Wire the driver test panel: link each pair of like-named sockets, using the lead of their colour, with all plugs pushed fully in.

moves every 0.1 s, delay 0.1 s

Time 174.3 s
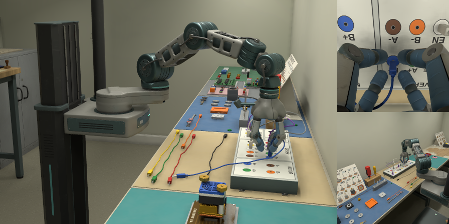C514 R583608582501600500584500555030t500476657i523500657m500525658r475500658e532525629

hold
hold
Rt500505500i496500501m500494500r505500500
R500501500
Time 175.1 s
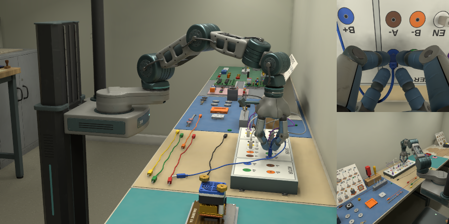C514 R585607581500600500584500554015t500483658i518500658m500517658r482500658e532526629

Rt500505500i494500500r505500500
Rt500505500i494500500m500500499r506500500
Rt500501500i494500500r500500499
Rt500506497i490500495m500489495r510500495
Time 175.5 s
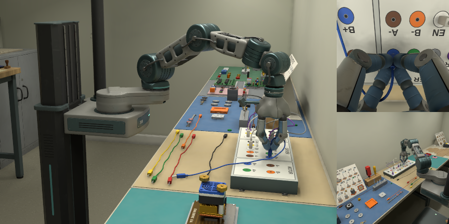C514 R585607581500600500584500555009t500487658i513500659m500515658r486500659e532526629

Rt500507497r510500495
Rt500506497
Ri491500495m500491497r510500496
Rt500505497i492500496m500490496r511500495
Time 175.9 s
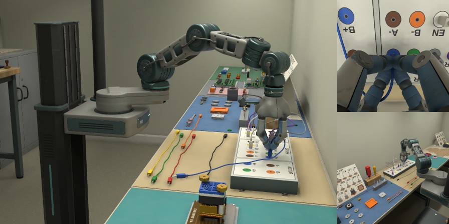C514 R585607582500600500584500555002t500490657i509500656m500511657r488500658e532526629

R500502500t500506497i491500495m500489495r512500494
Ri490500495m500488494r513500493
Rt500507496i489500494m500487493r514500492
R500503500t500508495i488500493m500486492r515500491
R500504500t500509495i487500492m500485491r516500491
R500506500t500509495i486500492m500484491r517500490
R499508499t500510494i485500491m500483490r518500489
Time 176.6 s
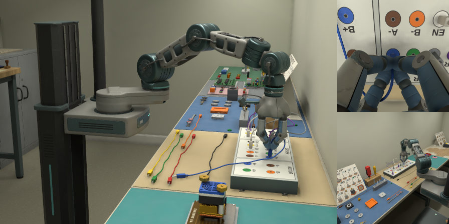C514 R585607582501600500584500555001t500491656i508500656m500511657r488500657e532526629

R499511499t500511494i484500490m500482489r520500488
R500512499i483500489m500481488
R500512499t500512493i482500488m500480488r522500487
R500514499t500513493i481500488m500479487r523500486
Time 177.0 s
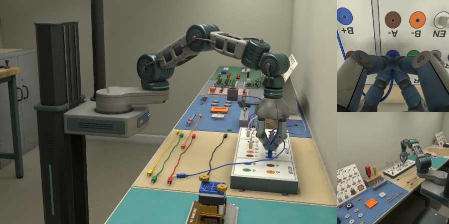C514 R584608582501600499584500555000t500491656i508500656m500510656r489500657e532526629

R500515499t500514492i479500487m500478486r524500485
Ri478500486m500476485r525500484
Rt500515491i477500485m500475484r526500483
hold
R500514499i477500484m500475483r527500482
R500511499t500508494i485500490m500483489r518500488
R500507499t500494499i503500498m500501497r500500496
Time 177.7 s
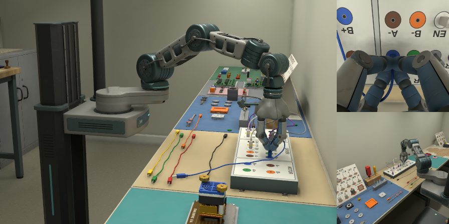C514 R584608582501600499584500555000t500491656i508500656m500510656r489500657e532526629

R500504499t500485501i516500501m500514501r487500500
R500500499t500483502i518500502m500516502r485500501
R500496499i519500504m500517503r484500503e501502500
R501492500t500495501i508500501m500509501r492500501
